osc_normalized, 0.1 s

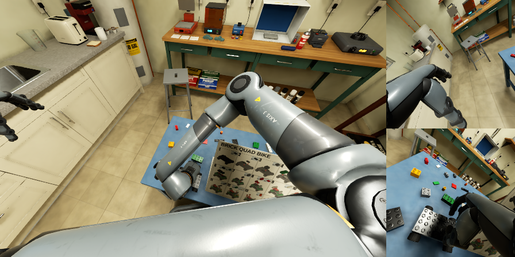R 300 -12 78, -6 2 -100, 82 -58 -6, 13, tips 17 26 107, 26 66 109, 6 43 75, -13 40 67. L 434 472 413, 1 0 -100, -100 0 -1, 96, tips 17 13 122, 29 -106 123, 6 -107 125, -18 -107 121. Base. Head -7 55. Camera 122 -9 720, 57 -7 -82, -13 -99 0

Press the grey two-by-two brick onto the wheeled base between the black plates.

[0.000, 0.000, 0.000, 0.000, 0.000, 0.000, 0.51, -0.006, -0.056, 0.050, 0.006, 0.062, 0.056, 0.000, 0.019, 0.094, 0.000, 0.000, 0.000, 0.000, 0.000, 0.000, 0.000, 0.000, 0.000, -1.00, 0.000, 0.000, 0.000, 0.000, 0.000, 0.000, 0.000, 0.000, 0.000, 0.000, 0.000, 0.000, 0.000, 0.000, 0.000, 0.000, 0.000]
